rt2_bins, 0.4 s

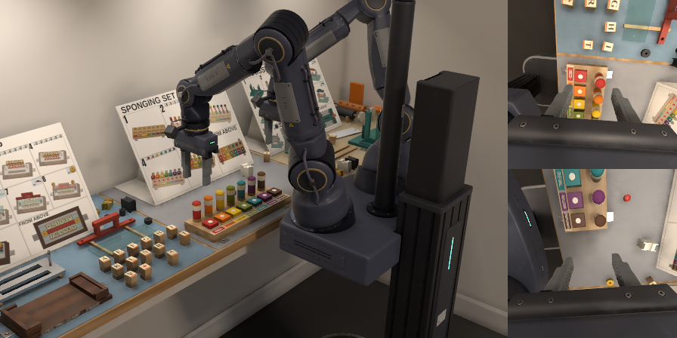R 330 -2 162, 0 0 -100, 100 0 0, 60. L 330 321 162, 0 1 -100, 100 0 0, 60. Base. Camera -777 1362 840, 61 -69 -40, -75 -66 1

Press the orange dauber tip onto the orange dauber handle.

1 128 128 128 128 128 128 117 128 128 128 128 128 128 116 128 128 128
